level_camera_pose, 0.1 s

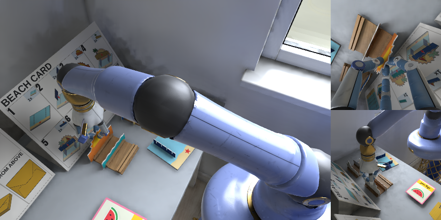R -222 704 448, 0 100 1, -89 -1 45, 10, tips 0 -14 146, 11 6 146, -11 6 146. Camera 796, 0 79 61, 100 0 0
R444676362500600501411499545010t500500500i500500500m500500500

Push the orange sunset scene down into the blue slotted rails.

R444676362500600501411499545008t500496500i497498500m503498500
